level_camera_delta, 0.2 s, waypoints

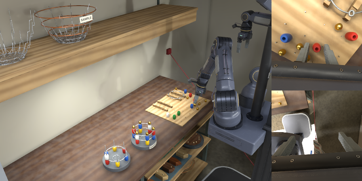R 723 616 1658, 0 100 0, 73 0 69, 110. L 394 961 1553, -23 97 6, 23 0 97, 36. Base. Camera 993, -2 48 87, 100 4 0

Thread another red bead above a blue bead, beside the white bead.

R500500500500500500500 L499500500500499500474 B500500500
